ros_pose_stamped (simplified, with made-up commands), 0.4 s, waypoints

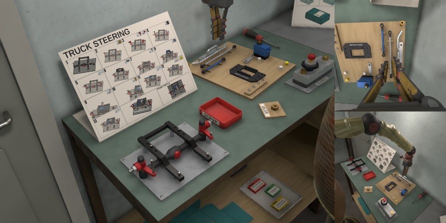R 784 -78 1000, -1 1 -100, 98 21 -1, 12. Base. Camera -200 773 1621, 68 -40 -61, -55 -83 -7
pose: {position: {x: 0.7845, y: -0.0782, z: 0.9995}, orientation: {x: -0.630, y: -0.777, z: 0.002, w: 0.008}}
gripper: {position: 0.0125}
base: {forward: 0.0000, left: 0.0000, turn_left: 0.000}

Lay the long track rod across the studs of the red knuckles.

pose: {position: {x: 0.7855, y: -0.0778, z: 0.9090}, orientation: {x: -0.634, y: -0.773, z: 0.000, w: 0.004}}
base: {forward: 0.0002, left: 0.0000, turn_left: 0.000}
